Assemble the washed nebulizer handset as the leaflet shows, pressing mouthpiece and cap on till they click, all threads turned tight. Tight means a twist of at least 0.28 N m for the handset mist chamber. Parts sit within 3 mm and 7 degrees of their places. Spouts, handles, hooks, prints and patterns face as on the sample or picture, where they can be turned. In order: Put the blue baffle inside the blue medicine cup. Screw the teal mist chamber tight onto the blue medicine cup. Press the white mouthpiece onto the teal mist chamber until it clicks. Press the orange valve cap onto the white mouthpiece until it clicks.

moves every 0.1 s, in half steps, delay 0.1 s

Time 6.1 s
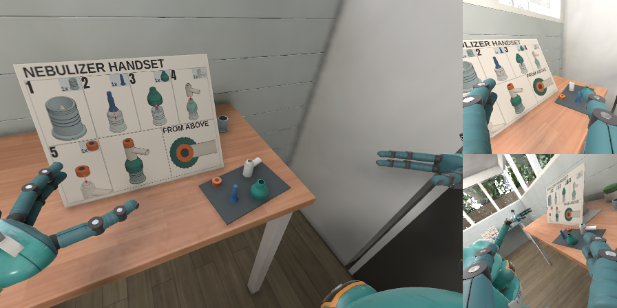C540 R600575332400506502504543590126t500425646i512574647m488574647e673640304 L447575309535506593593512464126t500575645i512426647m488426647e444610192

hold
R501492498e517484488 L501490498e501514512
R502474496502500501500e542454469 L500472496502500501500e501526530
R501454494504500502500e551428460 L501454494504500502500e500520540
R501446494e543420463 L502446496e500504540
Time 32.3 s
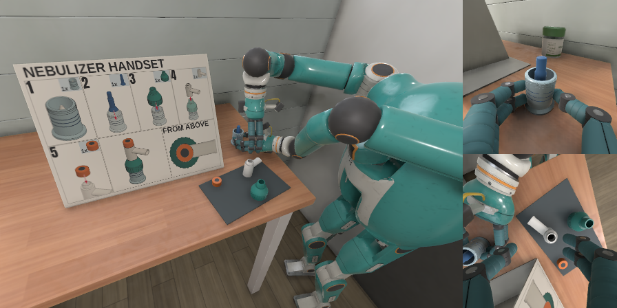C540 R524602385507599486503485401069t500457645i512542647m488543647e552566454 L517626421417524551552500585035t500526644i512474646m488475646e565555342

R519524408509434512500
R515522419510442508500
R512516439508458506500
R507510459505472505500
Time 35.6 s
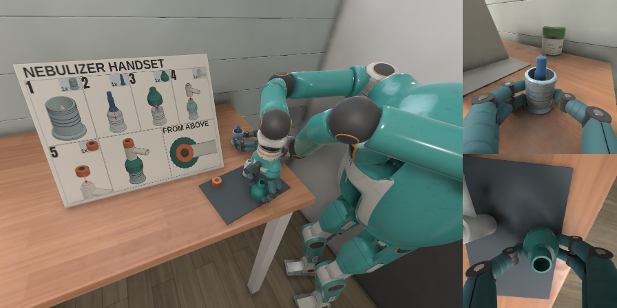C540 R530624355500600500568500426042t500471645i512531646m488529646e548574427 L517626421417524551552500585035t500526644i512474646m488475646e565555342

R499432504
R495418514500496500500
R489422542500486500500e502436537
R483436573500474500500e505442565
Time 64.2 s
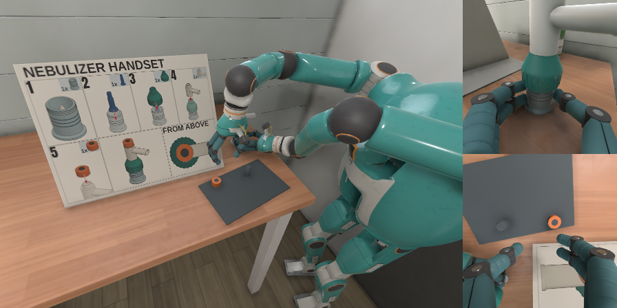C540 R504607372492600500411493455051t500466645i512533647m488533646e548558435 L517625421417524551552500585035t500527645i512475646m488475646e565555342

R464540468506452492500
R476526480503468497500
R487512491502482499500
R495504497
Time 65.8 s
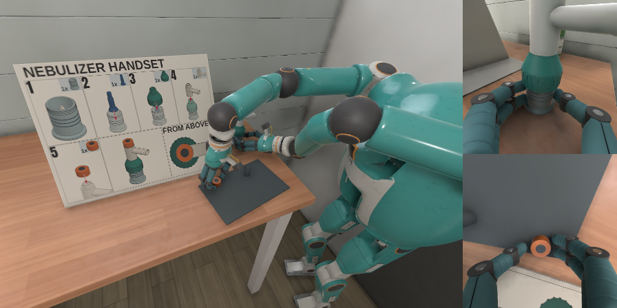C540 R497626364497600503436500423039t500472645i512526646m488528647e548568419 L517625421417524551552500585035t500527645i512475646m488475646e565555342

Rt500503500i500497500m500496500
Rt500504500i500496500m500495500
Rm500495500
Rt500504500i500496500m500495500
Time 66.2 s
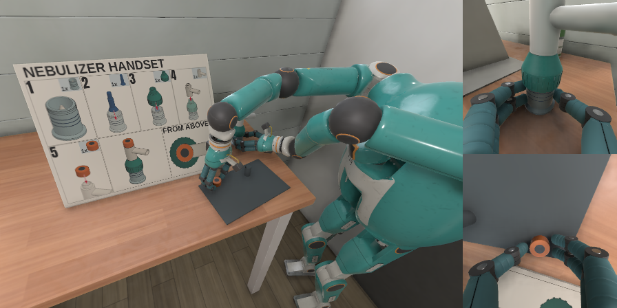C540 R497626364497600503436500423033t500474645i512524646m488525647e548568419 L517626421417524551552500585035t500527645i512475646m488475646e565555342

Rt500504500i500496500m500495500
Rt500504501i500496501m500495500 Lt500467484i500525492
Rt500504501m500495500
Rt500499500i500496501m500495500
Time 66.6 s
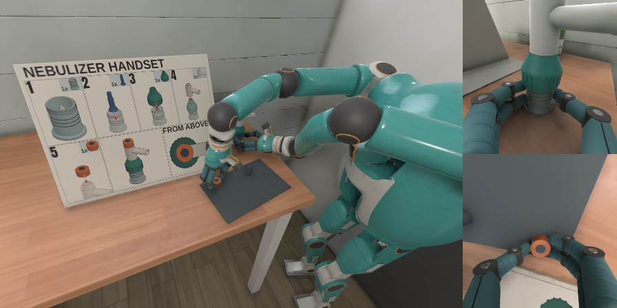C540 R497626364497600503436500423025t500478646i512520646m488520647e548568419 L517626421417524551552500585035t500526645i512474646m488475646e565555342

Rt500502500i500500501m500499500
R500502500t500514495i500491497m500491497
Rt500527488i500483493m500482493
Rt500534481i500476489m500474488
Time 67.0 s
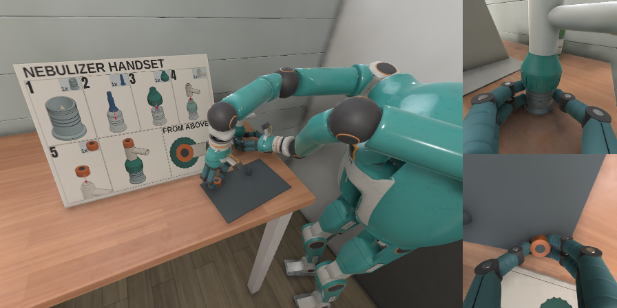C540 R497626364497600503436500423022t500480646i512519646m488519647e548568419 L517626421417524551552500585035t500526644i512474646m488475646e565555342

R500498500t500532483i500476489
R500482500i500475489m500473487
R500460500
R501434502500498500500
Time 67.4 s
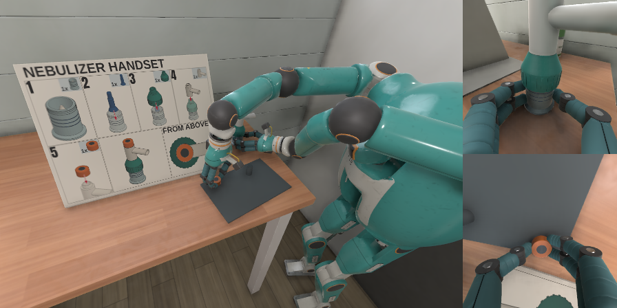C540 R497623364497600503436500423020t500482644i512518646m488518647e548567419 L517626421417524551552500585035t500526644i512474646m488475646e565555342

R503420510500492500500
R516422535499472498500e499454548
R529434563499450496500
R537446581499436496500
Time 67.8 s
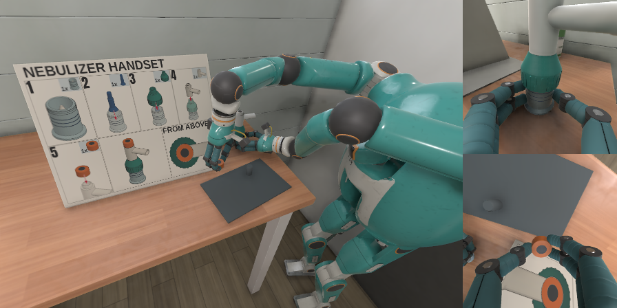C540 R500607369496600502448500415020t500482644i512518646m488518647e548559424 L517626421417524551552500585035t500526644i512474647m488475646e565555342

R539454589501430496500
R533460592501426498500
R528464594499424498500
R520468598499422496500
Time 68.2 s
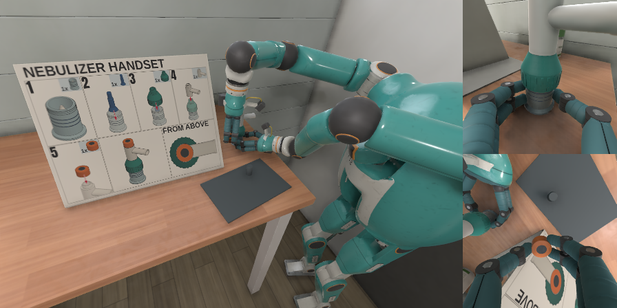C540 R507597388496600500499500400020t500482644i512518646m488518647e550554446 L517626421417524551553500585035t500526644i512474647m488475646e565555342

R513470600501422498500
R507474594499428498500e533486568
R502478582499436498500
R500484562500450500500
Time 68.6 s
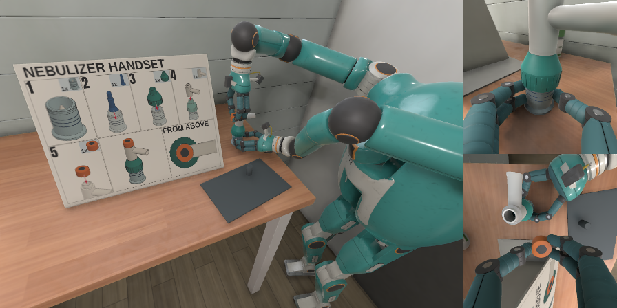C540 R510591409497600497552499415020t500482644i512518646m488518647e557552464 L517626421417524551553500585035t500526644i512474647m488475646e565555342

R500490539502466499500 Lt500468485i500527490
R499496519502482499500
hold
R500500500
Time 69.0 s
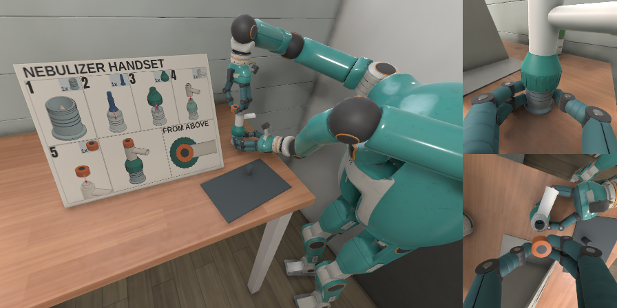C540 R510589417497600497570500428020t500482644i512518646m488518647e561552470 L517626421417524551552500585035t500526644i512474646m488475646e565555342

hold
R502500501
R512502513496500501500
R523504525494500500500
R524512527494500500500
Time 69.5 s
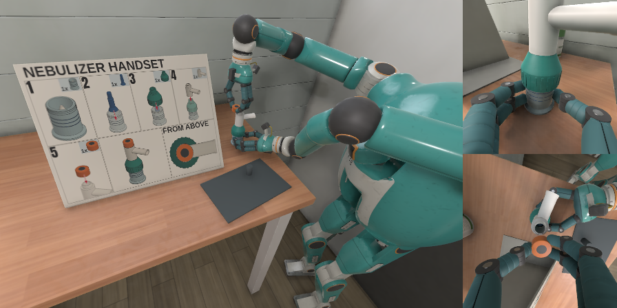C540 R511589419497600496570499428020t500482644i512518646m488518647e562552472 L517626421417524551552500585035t500526644i512474646m488475646e565555342

R518520520496500499500
R509524510
R502524501498500501500t500530485m500472487
R500522500
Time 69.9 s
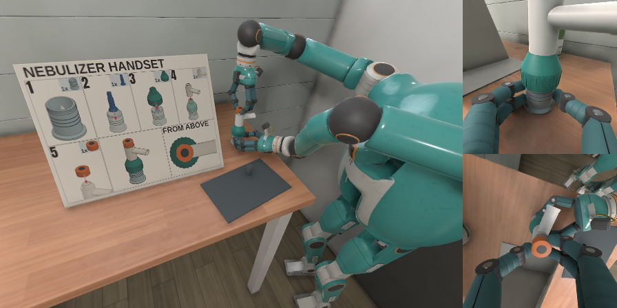C540 R515593422497600493570497428020t500482644i512518646m488518647e567554478 L517626421417524551553500585035t500526644i512474646m488475646e565555342

R500520500
R500526500
R500532500
Rt500531483i500476490m500474489
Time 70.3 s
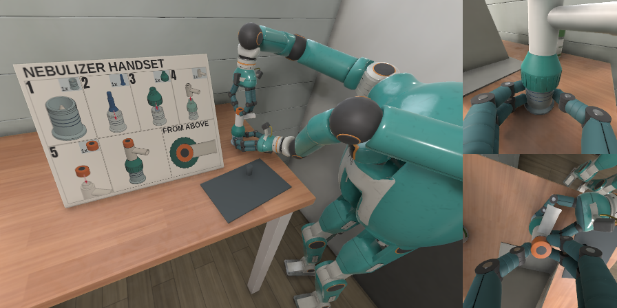C540 R515594422495600492570497428019t500482644i512517645m488518646e567555479 L517626421417524551552500585035t500526644i512474647m488475646e565555342

R499530502
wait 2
R498516501
R498504501
R498494501
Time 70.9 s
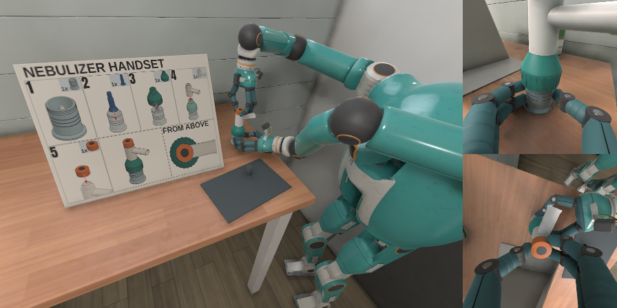C540 R515594422496600492570497428019t500482644i512518645m488518646e567555479 L517626421417524551552500585035t500526644i512474647m488475646e565555342

R498486501
R500486500
R500488500
hold
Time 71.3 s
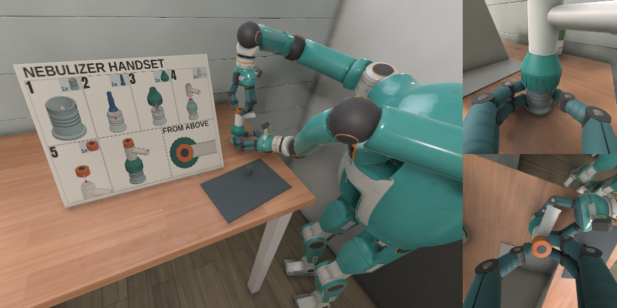C540 R514593422497600492570497428020t500482644i512518646m488519647e567555479 L517625421417524551552500585035t500526644i512474646m488475646e565555342

hold
R498502501
R500508500
hold
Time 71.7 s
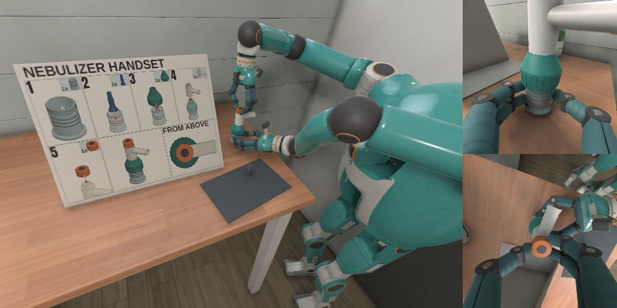C540 R514593422496600492570497428020t500482644i512518646m488519647e567554479 L517625421417524551552500585035t500526644i512474646m488475646e565555342

hold
hold
Rt500516494i500487496m500486495 Lt500483494i500514496m500513496
Rt500501500i500499500m500499500 Lt500499500i500501500m500501500
Rt500499500i500501500m500501500 Lt500501500i500499500m500499500
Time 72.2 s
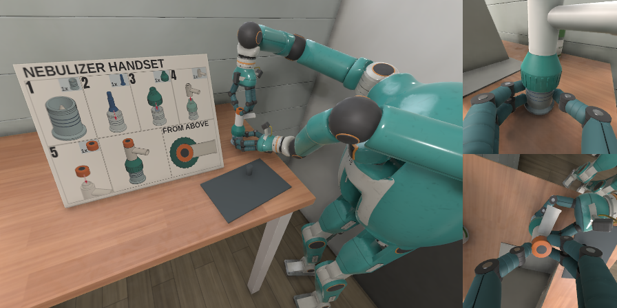C540 R515594422497600492570497428021t500481644i512518646m488519647e567555479 L517625421417524551552500585035t500526645i512473647m488474646e565555342

Rt500498500i500503500m500503500 Lt500502500i500497500m500498500
Rt500497499i500503499m500504499 Lt500503500i500497500m500497500
Rt500492500i500508500m500509500 Lt500508500i500492500m500492500
Rt500487500i500513500m500513499 Lt500512500i500490500m500488500
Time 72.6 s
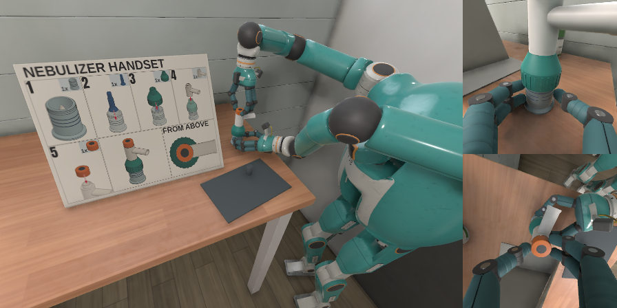C540 R515593422496600492570497428028t500478645i512522646m488523647e567555479 L517625421417524551552500585042t500530645i512470647m488471647e565555342

Rt500490501i500511501m500510500 Lt500509501m500490500
Lm500494500
Ri500502500 Lt500502500
Rt500499500 Lt500501500
Rt500499500
